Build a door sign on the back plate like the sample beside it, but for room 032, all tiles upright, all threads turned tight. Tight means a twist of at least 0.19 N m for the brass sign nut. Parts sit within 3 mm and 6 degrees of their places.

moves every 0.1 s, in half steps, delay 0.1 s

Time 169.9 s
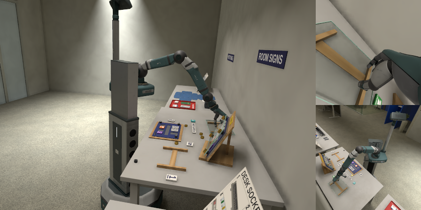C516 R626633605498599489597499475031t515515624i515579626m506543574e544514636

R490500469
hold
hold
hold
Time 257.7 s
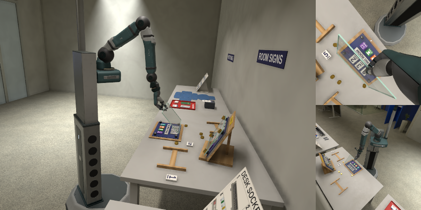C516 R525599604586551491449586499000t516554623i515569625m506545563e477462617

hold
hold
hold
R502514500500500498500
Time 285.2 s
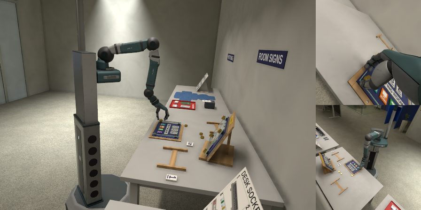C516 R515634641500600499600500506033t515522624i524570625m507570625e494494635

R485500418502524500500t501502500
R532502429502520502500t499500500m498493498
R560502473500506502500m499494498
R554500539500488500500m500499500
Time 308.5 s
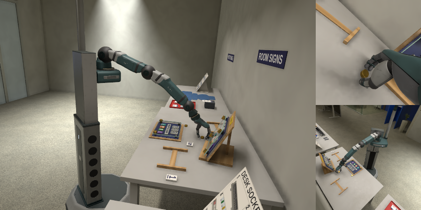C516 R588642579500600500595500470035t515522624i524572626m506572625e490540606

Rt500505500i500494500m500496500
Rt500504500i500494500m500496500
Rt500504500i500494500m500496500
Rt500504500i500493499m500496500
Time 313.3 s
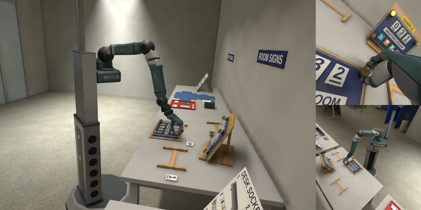C516 R542634571500600500590500455016t514529624i523562625m506560624e487499594

Ri499494498
Rt503511497
Rt501506499i500497500m500499500
Rt500499500i501500500m500501500
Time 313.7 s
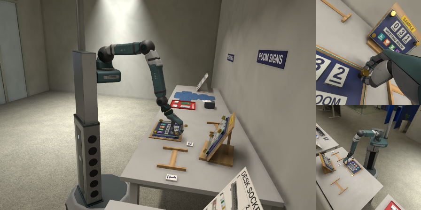C516 R542634571500600500590500455016t514530624i523562625m506560624e487499594

Rt500498500i500502500m500502500
Rt500496500i500504500m500504500
Rt501495500i500507500m500508500
Rt501495500m500507501
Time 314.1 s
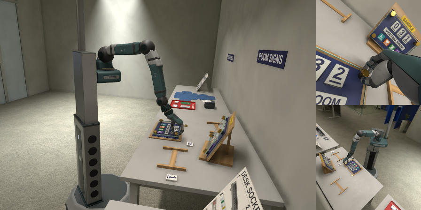C516 R542634571500600500590500456023t513526624i524565625m506563624e487499594

Rt501498500m500505501
Rm500503501
Rt501500500
hold
hold
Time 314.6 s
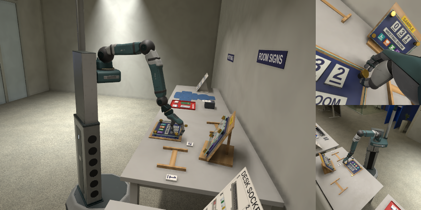C516 R542634571500600500590500456032t515523624i524570625m506570625e487499594

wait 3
R472498488500504500500
R454496477500508500500
R490498468
R544500472500500500500i499497500
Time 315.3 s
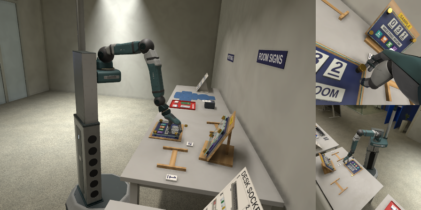C516 R538633567500600500588500452032t515523624i524571625m506570625e485498591

R568500517500490500500
R552500567500484500500
R499500579500486500500
R455498554500496498500t513509501
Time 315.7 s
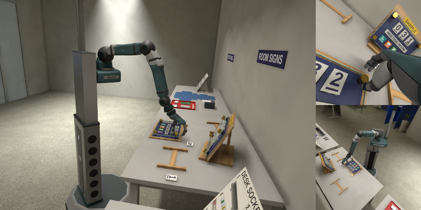C516 R546633575500600500591500460036t512519624i524570626m506570625e488499597

R433502487500508500500t505505500i500501500
R448500431500516500500t501502500
R497502422502514502500t499500500
R542502449502506500500i499494499m500493498
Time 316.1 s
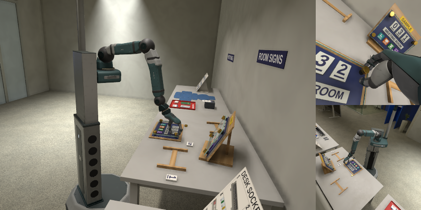C516 R538634568500600500588500453034t516524624i524574626m506572626e486498592

R566498509500494500500i499496499m500498499
R549500564500484500500
R499500577498486500500m500501501
R454498550498496498500t511510500i500501500
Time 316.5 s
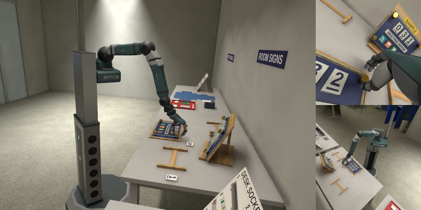C516 R546634575500600500591500460035t513519625i523570625m506570625e488499597

R431500487500510500500
R450498433500518500500t501501500
R497502422t499500500m499493498
R542504449i499494500m499493498
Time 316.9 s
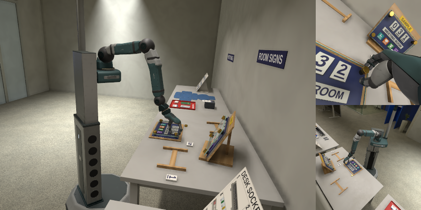C516 R538634568500600500588500453034t516524624i524573626m507572626e486498592

R565500510500492500500m500498499
R551500565500484500500i500499500
R499498577m500501500
R454498550t512510500
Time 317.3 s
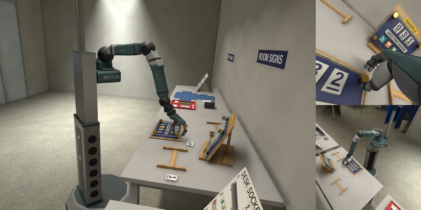C516 R546634575500600500591500459035t512520625i524570626m506570625e488499597

R431502487500508500500t504505500
R448500433500516500500t501501500
R499502422502514502500m499493499
R543502447502506502500t499499500m499493498
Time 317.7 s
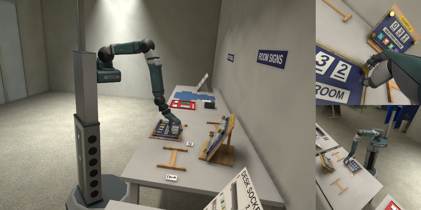C516 R538634568500600500588500453034t516524624i525574626m507572626e486498592

R566498509500492500500i499496500m500498500
R549500564498484500500i500499500
R499500577m500501500
R454498550t511510500
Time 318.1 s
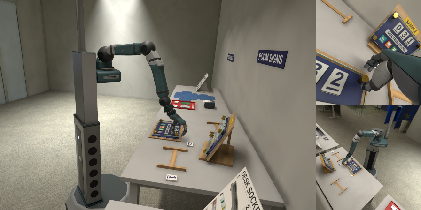C516 R546634575500600500591500459036t512519625i524570626m506570625e488499597

R431500487500508500500
R450498433500516500500t501501500
R498502424502514500500t499500500m499493499
R542504449502506502500m499493499
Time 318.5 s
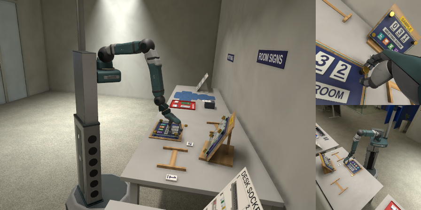C516 R538634568500600500588500453034t516524624i525573626m507572625e486498592

R565500510500492500500m500498500
R551500565500484500500
R497500577m500501500
R454498550t512510500
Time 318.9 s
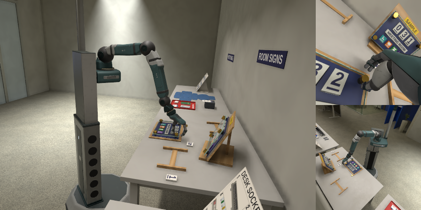C516 R546634575500600500591500459035t512520625i524570626m506570625e488499597

R431500487500508500500t504505500
R450498433500516500500t501501500
R497502422m499493499
R543504447t499499500m499492498
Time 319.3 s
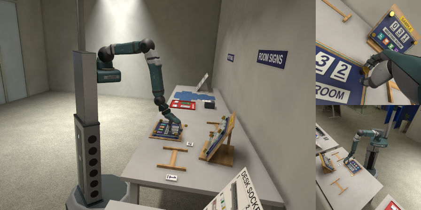C516 R538634568500600500588500453034t516524625i525574626m506572626e486498592

R566500509500492500500i499496499m500498500
R551500565500484500500
R499498577m500501500
R454498550t511510500i500501500
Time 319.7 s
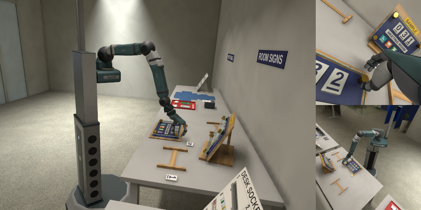C516 R546634575500600500591500459035t512519625i524570625m506570625e488499597

R431502487500508500500
R450500433500516500500t501501500
R497502422502514500500t499500500m499493499
R542502449i498494500m499493499
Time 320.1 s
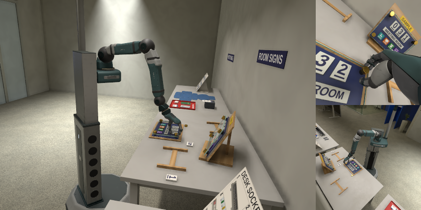C516 R538634568500600500588500453034t516524624i525574626m506572625e486498592

R565500510500492500500i499496500m500498500
R551500565500484502500i500499500
R500498575500486500500m500501500
R454496550498496498500t511510500
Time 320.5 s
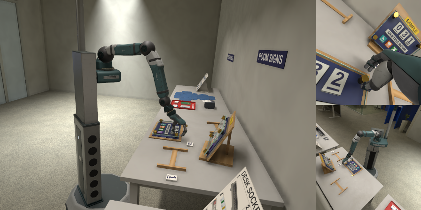C516 R546634575499600500591501459035t512520625i524570625m506570625e488499597

R431502487500508500500t504505500
R448500433500516500500t501501500
R497502422502514500500m499493498
R543502447t499499500m499492498
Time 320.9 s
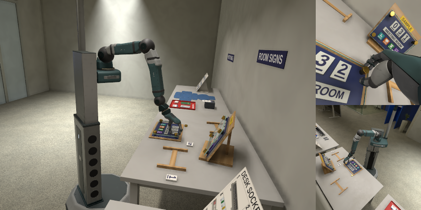C516 R538634568500600500588500453034t516524625i525573626m506572625e486498592

R565500510500492500500m500498500
R551500565500484500500
R499500577500486500500
R454498550500496498500t512510500m500501500
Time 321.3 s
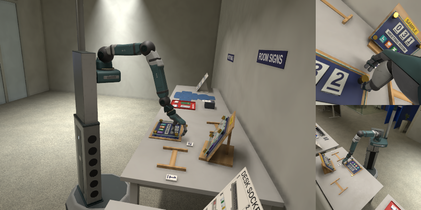C516 R546634575499600500591500459036t512519625i524570625m506570625e489499597

R431502487500508500500t504505500
R448498433500516500500t501501500
R497502422502514500500t499500500m499494499
R543504447502506502500i498494499m499492498
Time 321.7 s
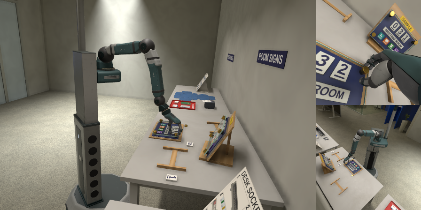C516 R538634568500600500588500453034t516524625i525574626m507572626e486498592

R566500509500492500500m500498500
R551500565500484500500
R499498577498486498500m500501500
R453498552498496498500t513509500
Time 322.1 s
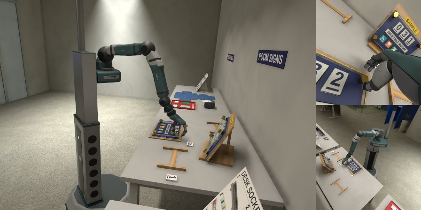C516 R546634575500600500591500460035t512519625i524570625m506570625e489500597

R431500487500508500500
R450500433502518500500t501501500
R499502422
R541504447m499492498
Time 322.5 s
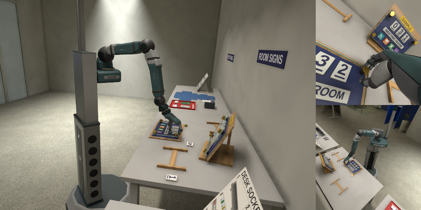C516 R538634568500600500588500453034t516523624i525573626m506572625e486498592

R564498508500492500500t499500500m500498500
R550500558500484500500
R507498548498490500500
R472498507500502498500t513509500m500501500
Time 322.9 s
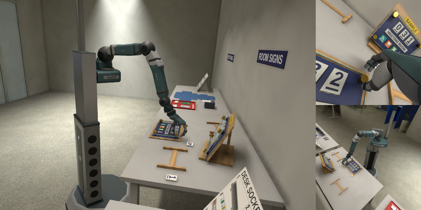C516 R546634573499600500591501459037t511518625i524570625m506570625e488500596

R466500485t508509499
R481500490500504500500t502503500
Rt499500500
R502500502500500500500
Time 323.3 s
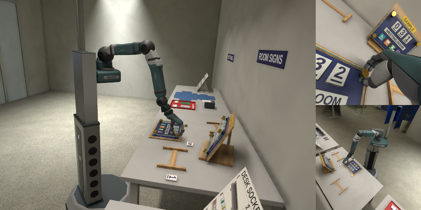C516 R542634572500600500590500456030t517525624i524570625m506571625e487499594

R500496500
R500480498t499499500
R500466498
R500472502
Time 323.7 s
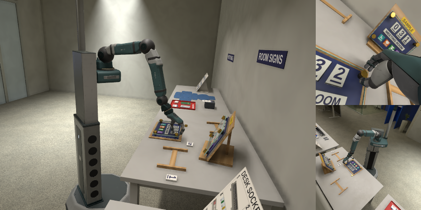C516 R542631571500600500590500456032t515524624i524570625m506571625e487496595

hold
hold
hold
hold
